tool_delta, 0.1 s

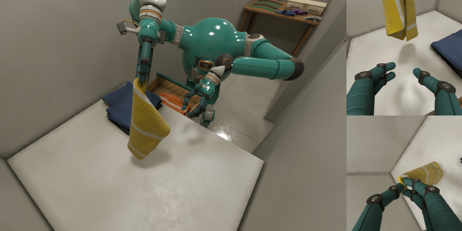R -81 269 371, -15 72 -67, -19 65 74, 0, tips 0 -8 147, 12 6 148, -12 2 146. L 73 490 449, -58 66 -47, -49 18 85, 36, tips 0 27 145, 12 -26 147, -12 -26 147. Base. Camera 1490, 2 76 65, 100 -2 0

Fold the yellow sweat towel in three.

R502500501500501510500t500516492i500486494m500491496 L507509501501509493500t500500500i500500500m500500500 B500500500
